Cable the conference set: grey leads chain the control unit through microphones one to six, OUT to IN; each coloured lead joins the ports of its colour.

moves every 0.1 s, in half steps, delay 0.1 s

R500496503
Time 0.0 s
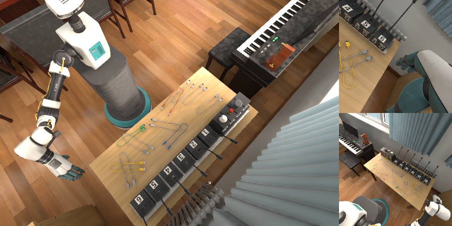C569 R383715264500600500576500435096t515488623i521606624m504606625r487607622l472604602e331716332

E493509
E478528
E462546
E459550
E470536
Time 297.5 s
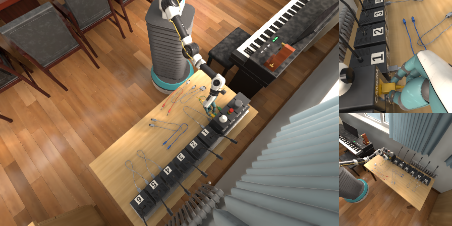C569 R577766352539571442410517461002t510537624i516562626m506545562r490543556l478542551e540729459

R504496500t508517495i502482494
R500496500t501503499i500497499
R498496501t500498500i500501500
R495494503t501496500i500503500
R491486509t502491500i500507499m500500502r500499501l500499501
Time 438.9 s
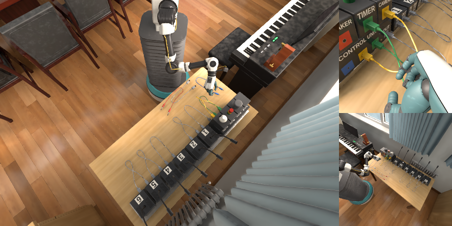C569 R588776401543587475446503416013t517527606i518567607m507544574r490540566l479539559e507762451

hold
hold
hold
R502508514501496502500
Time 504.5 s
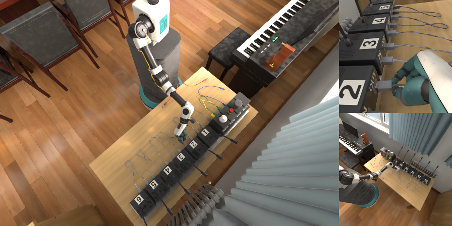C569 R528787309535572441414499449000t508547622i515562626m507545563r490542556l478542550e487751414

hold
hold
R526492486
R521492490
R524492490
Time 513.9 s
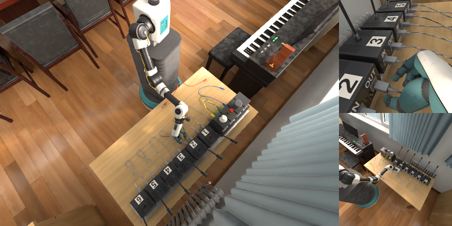C569 R526787310549571449428500431015t516525625i515568625m506543574r490540566l478539559e473758416

hold
hold
hold
Rt500506500i500495500
hold
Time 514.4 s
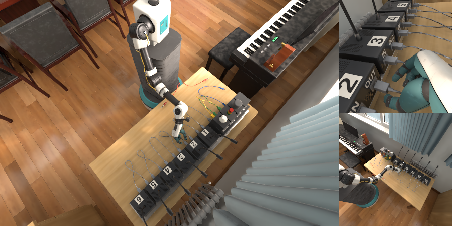C569 R526787309549571450428500430013t516527625i515567626m506543574r490540566l478539559e473758416

Rt499506500i500495500
Rt499505500i500495500
Rt499505500i500495500
Rt500506500i500494500
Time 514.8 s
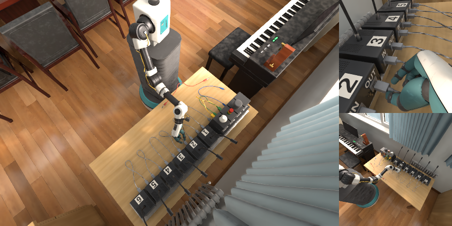C569 R526787309549571450428500430003t515534625i516560626m506543574r490540566l478539559e473758416

Rt501506500i501494500
Rt501507499
Rt501507498i501494498r500500499
Rt501514495i502486495m500500497r500500497l501500498
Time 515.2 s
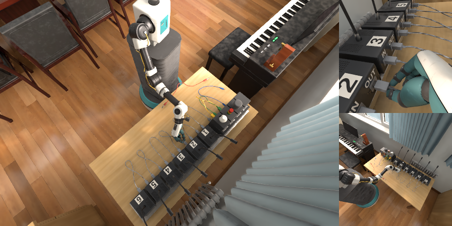C569 R526787310549571450428500430000t515538625i516557626m506543574r490540566l478539559e473758416

Rt502518494i503483494
Rt501513496i502488496m500500497r500500497l501500497
R500496500500502500500t501514495i502487495m500500497r500500497
R501494496500504500500t501515495i502486495m500500497r500500497l501500498
R507494493500508500500t501514495i502487495m500500497r500500497l500500498
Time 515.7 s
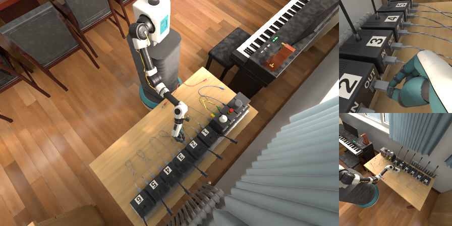C569 R526787309548571449427500431000t514539625i516555626m506543569r490540561l479539556e474758416

R514494489499512499500t502515495i502486495m500500497l500500498
R521494488499514499500t503517494i503484494m500500497r500501497l500500498
R526492486497516500500m500500497l500501498
R527492485497512500500m500500497r500501498
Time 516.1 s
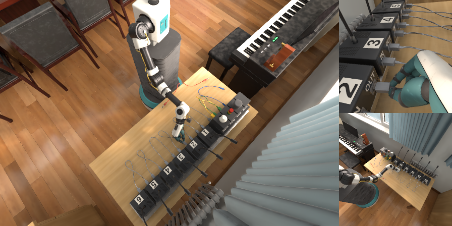C569 R526787309543572445421500438000t511540624i516556626m506544565r490540558l479540553e479755415

R528492483499508499500m500501498r500501498l500501499
R529492481497502497500
R529492481
R529492481m500501499r500502499l500501499
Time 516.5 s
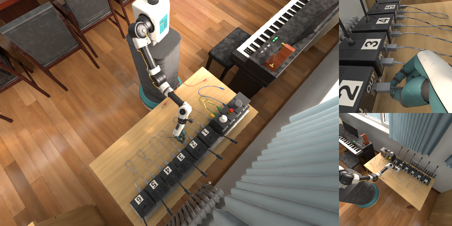C569 R527787309539572443418499442000t510541624i516557626m506545563r490541557l478541552e482754414

hold
hold
R528492483
R528490486
R530490485
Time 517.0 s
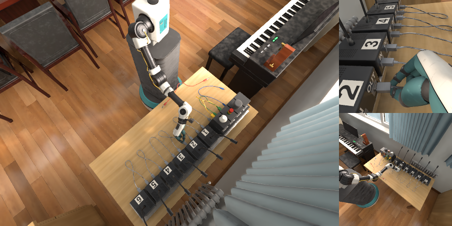C569 R527787309539572443418499443000t510542623i516558626m506546563r490543556l478542551e483753414

hold
R531490483
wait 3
R527492488
R526492492
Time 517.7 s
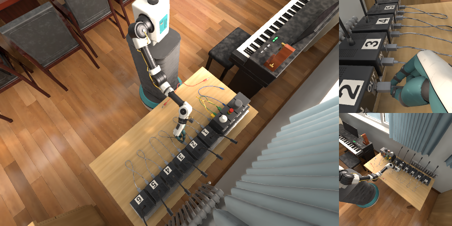C569 R527787309539572443418499443000t510543623i516558627m506546563r490543556l478542551e483754415

R527492493
R531492492
R530492488
R529490483
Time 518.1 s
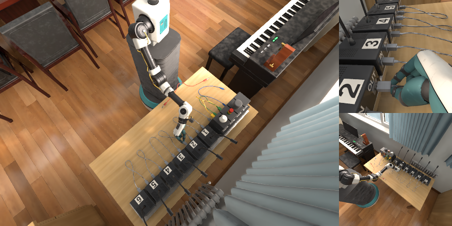C569 R528787309539572443418499443000t510544623i515560627m506546563r490543556l478542551e483754415

R533490482
R537490486
R538490485
R536492482
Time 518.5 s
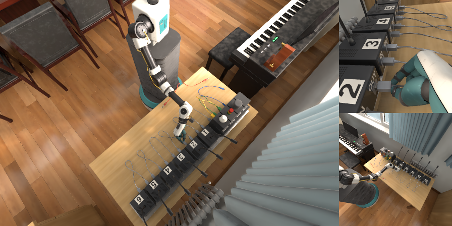C569 R529786309539572443418499443000t511545623i515560627m506545563r490543556l478542551e484753415

hold
hold
hold
R514494489497496497500t505508497i503482494m500499501r499500501l500500501
R503496492499498499500t505497500i502493497m500499504r500499504
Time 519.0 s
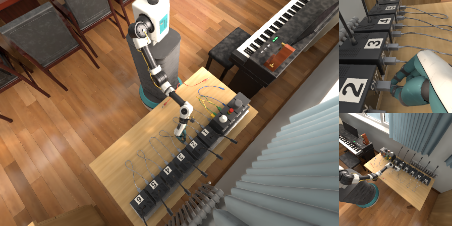C569 R529786309539572443418499443000t511544623i515560627m506545563r490543556l478542551e484753415

R497496494500500500500t504484501i500506498m500499508r500497508l500499504
R496494499t504481501i499511499m500499509r500499505l501498505
R493484504t504480502i499513500r500500502
R486472514t503488501i499509500m500499503r500500502
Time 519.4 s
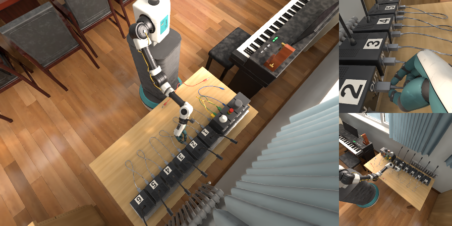C569 R528786308539572443418499443012t514528624i515566625m507544572r490541562l478540556e482754415

R473452529t501497500i500502500m500500502l500500502
R461436543t500501500r500500502
R453430552r500500502l500500502
R451432553i500499500
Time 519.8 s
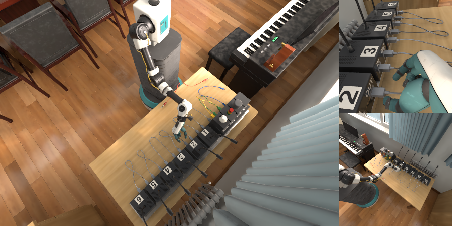C569 R523777313539572442418499443020t516522624i515571625m507543574r490541565l478540558e474759418

R457444548
R468456536l501499501
R483474522t500501500
hold
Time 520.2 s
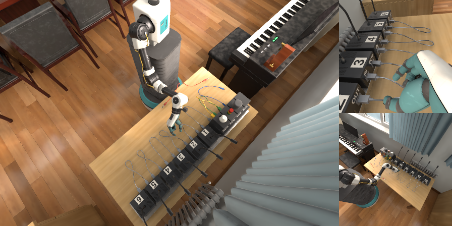C569 R515768321539572443418499443019t515523624i515570625m507543574r490541566l479539560e466762420

hold
hold
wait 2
Rt499496501i499505501
Rt499485502i499516502
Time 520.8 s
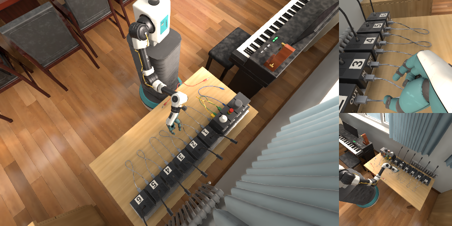C569 R515767322539572443418499443019t516524625i515571625m507543574r490541566l479539560e466762420

Rt500474500i500526500
Rt500471497i501527497
Rt500479497i501518497
Rt500489498
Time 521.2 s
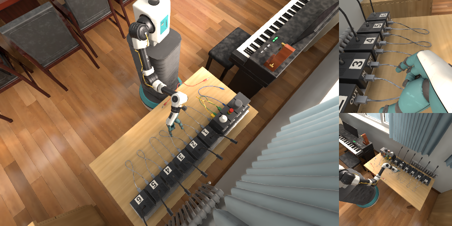C569 R515767322539572443418499443063t515495624i515601625m507544574r490541566l479539560e466762420

hold
hold
R507502516503508503500t500505501i500490501
R517510534507518504500t500511501i500483499
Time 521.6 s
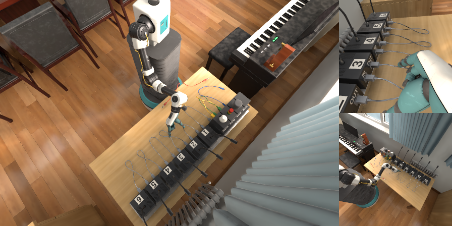C569 R515768322538573442417499444068t515489623i515602625m507544574r490541566l479539560e467762420

R534524567514534506500t500514501i500485496
R547532594520546509500t500512497i500485484
R558532611523554509500t500510492i501488485
R557524610524554507500t500512483i501490489
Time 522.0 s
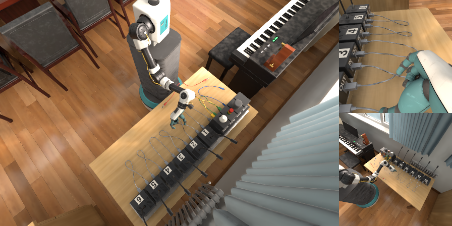C569 R522774337519580444405499468039t515507621i516578611m507544574r490541566l479539560e485761428

R544512588518544504500t501509486i502490497
R528504560514532503500t501511491i501495500
R511500531t501511497i501495500
Rt501510499i500496500
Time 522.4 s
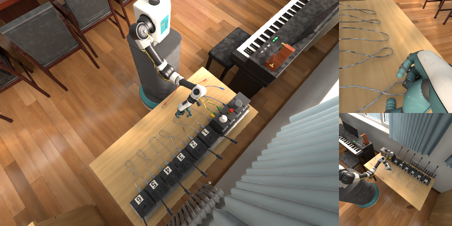C569 R528776350505586449401499490021t517521607i517570608m507544574r490541566l479539560e497756432

Rt500499499i500498499m500500499
R500496503501500499500t500499499i501496498m500500498r500500498l500501498
Rt500501500i500499500m499500500r500499500l500501500
Ri500500501m500500501l500500501
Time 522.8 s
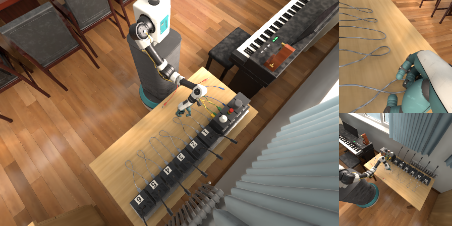C569 R528776351505586449400500490016t517524606i518566607m506544573r490540565l479540559e497756432

Rt499500500i500500501m500500501r500500501
Rt500503499i500497499m500500499r500501499l500500499 B500503497
Rt501502500i500501500m500500501r500501500l500500499 B499511487
Rt501502500m500500501 B499523472
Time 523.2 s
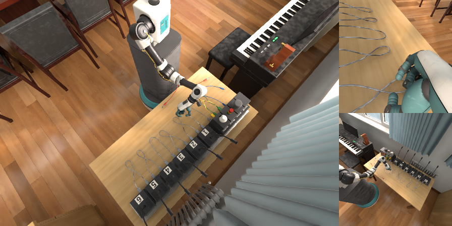C569 R526777351504586450400500491013t517527606i518565607m506543574r490541565l479539559e497756433

Rr500500501l500500501 B499536456
R503492508499500501500 B499547443
B498556434
B499560428
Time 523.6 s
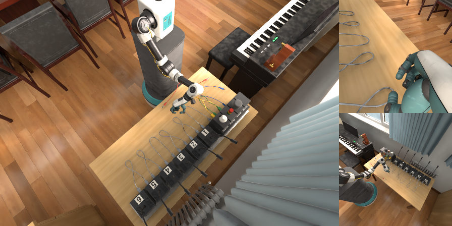C569 R514776360496586449400499506013t517527606i518567608m506543575r490541566l478539560e498756446

B499562425
B500562424
B499560428
B499554434
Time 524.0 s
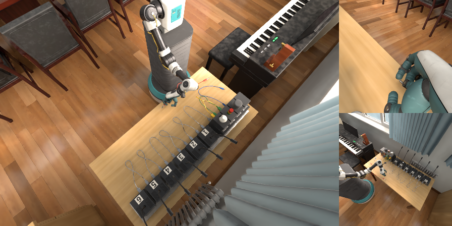C569 R498776375486586451404499527013t517527606i518567608m506543575r490541566l478539560e500756462

B499546444
B499535457
R498500499 B499523472
B499510487
